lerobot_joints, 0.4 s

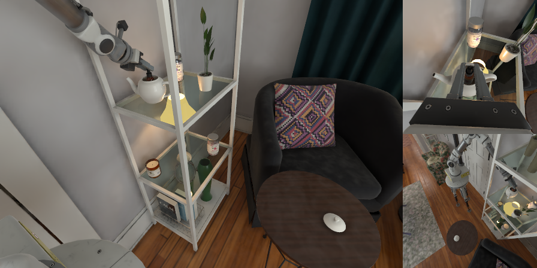R joints -51 39 -21 97 -126 9 -32, 629 350 1070, 79 21 -57, 26 -97 0, 20. Torso joints 343. Camera 113 -212 1304, 67 43 -61, 52 -85 -4
{"j1.pos": -50.8, "j2.pos": 39.2, "j3.pos": -20.9, "j4.pos": 97.0, "j5.pos": -125.5, "j6.pos": 9.4, "j7.pos": -32.0, "grip.pos": 25, "t1.pos": 342.6}

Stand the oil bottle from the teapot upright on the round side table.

{"j1.pos": -71.7, "j2.pos": 40.8, "j3.pos": -50.6, "j4.pos": 96.3, "j5.pos": -114.4, "j6.pos": -4.6, "j7.pos": -34.0, "grip.pos": 0, "t1.pos": 342.6}
